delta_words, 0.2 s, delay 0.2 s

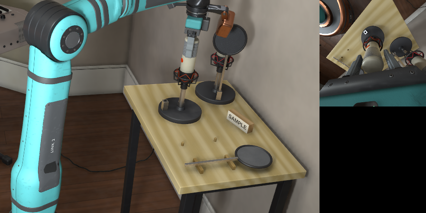R 187 705 1558, 0 100 0, 19 0 98, 62. Camera 944, 6 51 86, 99 -12 0

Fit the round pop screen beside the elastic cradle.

R right 1 up 25 tipaway 0
